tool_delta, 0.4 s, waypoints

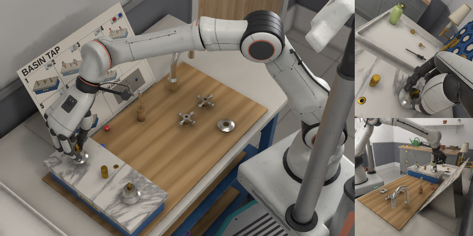R -263 1223 964, 1 100 0, -71 0 -70, 0, tips 4 49 177, 38 77 177, 9 63 98, -14 59 88, -31 57 80. Camera 1352, 1 75 66, 100 -1 0

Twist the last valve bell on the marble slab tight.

R501501500500500500499t517511496i491493495m500500500r500500500l501500500
